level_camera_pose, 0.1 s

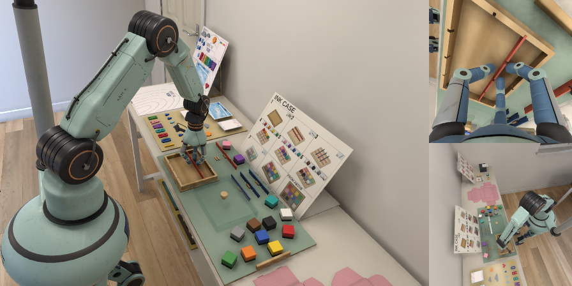R -52 801 979, -3 100 -7, 90 6 44, 23, tips 0 -19 147, 17 10 146, -17 10 147. Base. Camera 836, 2 59 81, 100 -4 0
R487700495497600493590506544023t500500500i500500500m500500500 B500500500

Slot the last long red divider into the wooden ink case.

R487699495496600493590506544023i500500501
